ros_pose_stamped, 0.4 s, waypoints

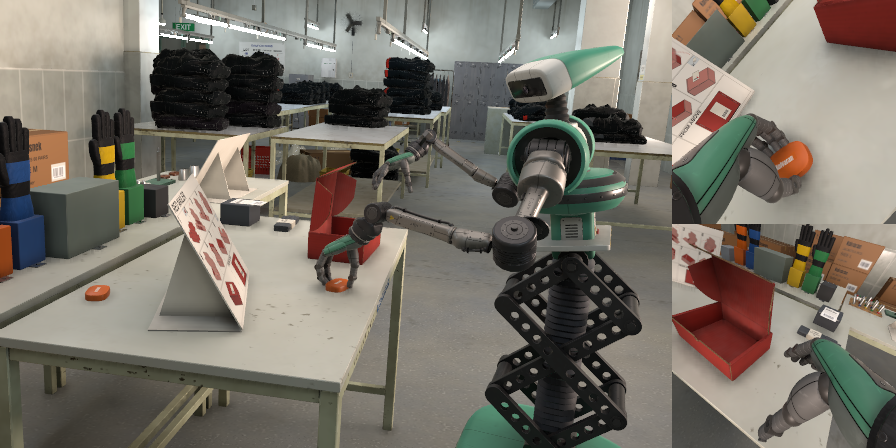R 574 -214 951, -10 41 -91, 91 40 9, 96, tips 15 -12 123, 21 105 125, 4 106 126, -13 107 122, -27 101 104. L 513 403 798, 0 0 -100, -100 8 0, 44, tips 16 -17 124, 21 -75 125, 4 -76 125, -13 -73 122, -28 -74 109. Base. Camera -86 1941 1305, 36 -91 -21, -92 -38 5
right_pose: {position: {x: 0.5742, y: -0.2138, z: 0.9512}, orientation: {x: -0.524, y: -0.823, z: -0.151, w: 0.156}}
right_gripper: {position: 0.0960}
right_thumb: {thumb_x: 0.0149, thumb_y: -0.0120, thumb_z: 0.1231}
right_index: {index_x: 0.0210, index_y: 0.1048, index_z: 0.1245}
right_middle: {middle_x: 0.0036, middle_y: 0.1062, middle_z: 0.1255}
right_ring: {ring_x: -0.0130, ring_y: 0.1074, ring_z: 0.1216}
right_little: {little_x: -0.0271, little_y: 0.1013, little_z: 0.1038}
left_pose: {position: {x: 0.5127, y: 0.4032, z: 0.7977}, orientation: {x: -0.677, y: 0.736, z: 0.000, w: 0.002}}
left_gripper: {position: 0.0437}
left_thumb: {thumb_x: 0.0160, thumb_y: -0.0172, thumb_z: 0.1243}
left_index: {index_x: 0.0207, index_y: -0.0755, index_z: 0.1252}
left_middle: {middle_x: 0.0042, middle_y: -0.0764, middle_z: 0.1250}
left_ring: {ring_x: -0.0125, ring_y: -0.0733, ring_z: 0.1217}
left_little: {little_x: -0.0277, little_y: -0.0741, little_z: 0.1090}
base: {forward: 0.0000, left: 0.0000, turn_left: 0.000}

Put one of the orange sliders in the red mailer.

right_pose: {position: {x: 0.5743, y: -0.2137, z: 0.9513}, orientation: {x: -0.524, y: -0.823, z: -0.151, w: 0.156}}
right_thumb: {thumb_x: 0.0148, thumb_y: -0.0120, thumb_z: 0.1231}
right_index: {index_x: 0.0213, index_y: 0.1052, index_z: 0.1245}
right_middle: {middle_x: 0.0035, middle_y: 0.1064, middle_z: 0.1255}
right_ring: {ring_x: -0.0127, ring_y: 0.1069, ring_z: 0.1220}
right_little: {little_x: -0.0279, little_y: 0.1045, little_z: 0.1018}
left_pose: {position: {x: 0.5122, y: 0.4037, z: 0.8034}, orientation: {x: -0.677, y: 0.736, z: 0.000, w: 0.002}}
left_gripper: {position: 0.0281}
left_thumb: {thumb_x: 0.0165, thumb_y: -0.0333, thumb_z: 0.1216}
left_index: {index_x: 0.0207, index_y: -0.0633, index_z: 0.1231}
left_middle: {middle_x: 0.0042, middle_y: -0.0702, middle_z: 0.1241}
left_ring: {ring_x: -0.0124, ring_y: -0.0703, ring_z: 0.1209}
left_little: {little_x: -0.0277, little_y: -0.0711, little_z: 0.1090}
